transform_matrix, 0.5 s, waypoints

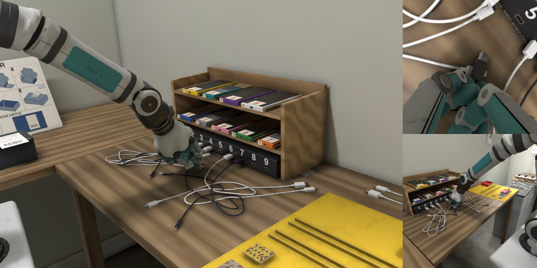R 601 94 22, 51 14 -85, 10 -99 -11, 4, tips 0 -5 143, -21 7 91, 7 10 147, 13 2 116, 9 -9 116. Base. Camera 159 -779 459, 45 82 -34, 86 -50 -7
matrix: 0.854 0.099 0.511 0.601 0.031 -0.989 0.141 0.094 0.520 -0.105 -0.848 0.022; gripper: 0.004; thumb: 0.000 -0.005 0.143; index: -0.021 0.007 0.091; middle: 0.007 0.010 0.147; ring: 0.013 0.002 0.116; little: 0.009 -0.009 0.116
base: 0.000 0.000 0.000

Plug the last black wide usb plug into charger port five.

matrix: 0.854 0.099 0.510 0.600 0.031 -0.989 0.141 0.093 0.519 -0.105 -0.848 0.015; gripper: 0.000; thumb: 0.000 0.000 0.140; index: -0.020 0.007 0.093; middle: 0.005 0.007 0.146; ring: 0.012 -0.003 0.112; little: 0.012 -0.006 0.112
